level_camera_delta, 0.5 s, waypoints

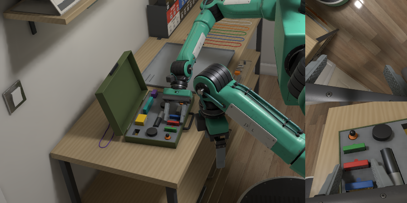R -22 1067 1339, -22 65 -72, -95 0 30, 56. L 86 775 839, 1 100 0, 14 0 -99, 110. Base. Camera 1118, -6 59 81, 99 10 0

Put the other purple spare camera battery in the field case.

R514448605512496497490 L500500501500500500500 B500500500
